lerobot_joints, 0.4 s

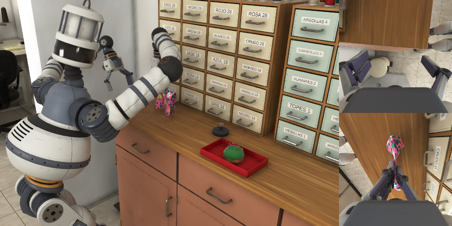R joints 148 20 84 80 -64 -100 -16, 446 -79 988, 8 -2 -100, 97 -22 8, 4. L joints 125 59 104 104 -63 -91 -35, 410 196 930, 4 -42 -91, -100 -9 0, 120. Torso joints 370. Camera -454 -1087 1462, 62 67 -40, 73 -68 0
{"right_j1.pos": 147.6, "right_j2.pos": 19.9, "right_j3.pos": 84.1, "right_j4.pos": 80.3, "right_j5.pos": -63.9, "right_j6.pos": -99.7, "right_j7.pos": -16.1, "right_grip.pos": 3, "left_j1.pos": 125.1, "left_j2.pos": 59.5, "left_j3.pos": 103.5, "left_j4.pos": 103.9, "left_j5.pos": -63.2, "left_j6.pos": -90.8, "left_j7.pos": -34.8, "left_grip.pos": 100, "t1.pos": 370.3}

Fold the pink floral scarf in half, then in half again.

{"right_j1.pos": 149.9, "right_j2.pos": 17.4, "right_j3.pos": 80.6, "right_j4.pos": 84.9, "right_j5.pos": -74.9, "right_j6.pos": -90.8, "right_j7.pos": -13.1, "right_grip.pos": 4, "left_j1.pos": 125.1, "left_j2.pos": 59.5, "left_j3.pos": 103.5, "left_j4.pos": 103.9, "left_j5.pos": -63.1, "left_j6.pos": -90.8, "left_j7.pos": -34.8, "left_grip.pos": 100, "t1.pos": 370.4}
